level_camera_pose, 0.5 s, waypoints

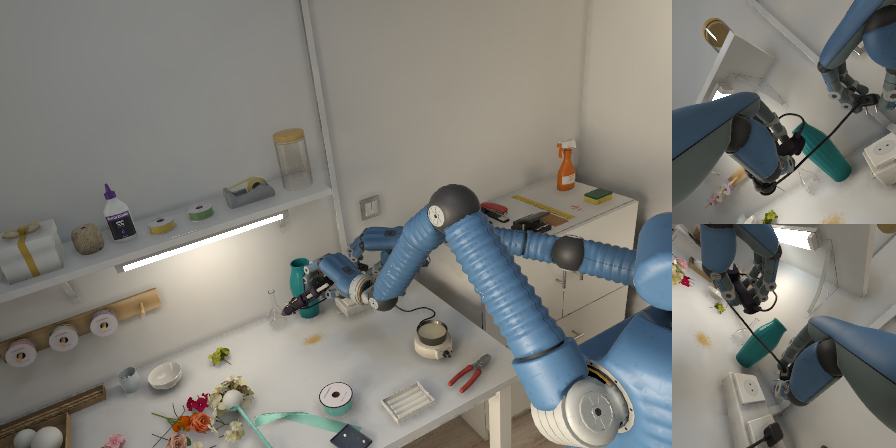R -39 922 1548, -46 83 32, -84 -52 13, 28, tips 27 48 198, 37 100 200, 7 103 199, -22 97 194. L -178 871 1382, -59 66 46, 33 72 -61, 25, tips 29 -50 197, 37 -104 200, 7 -96 200, -22 -89 192. Camera 1082, -7 43 90, 99 15 0
R490731637454583532416448513028t500500500i500500500m500500500r500500500 L455718596441566546533572439025t500500500i500500500m500500500r500500500

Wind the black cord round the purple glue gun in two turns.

R490731638454582534415448512013t500536488i500478493m501487495 L457720595441568543531569434010t501466488i500523492m501512494
